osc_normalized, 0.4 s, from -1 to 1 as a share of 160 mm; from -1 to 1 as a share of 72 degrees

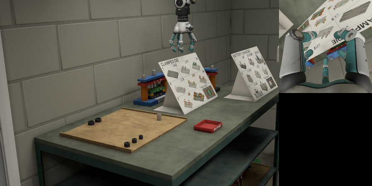R 710 53 312, -1 0 -100, 100 1 -1, 80, tips 0 -48 147, 45 -15 147, 28 38 147, -28 39 147, -45 -15 147. Base. Camera -246 1784 544, 58 -78 -23, -81 -58 -4

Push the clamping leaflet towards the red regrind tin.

[-0.002, 0.002, -0.024, 0.000, 0.000, 0.000, -0.01, 0.000, 0.000, 0.000, 0.000, 0.000, 0.000, 0.000, 0.000, 0.000, 0.000, 0.000, 0.000, 0.000, 0.000, 0.000, 0.000, 0.000, 0.000]
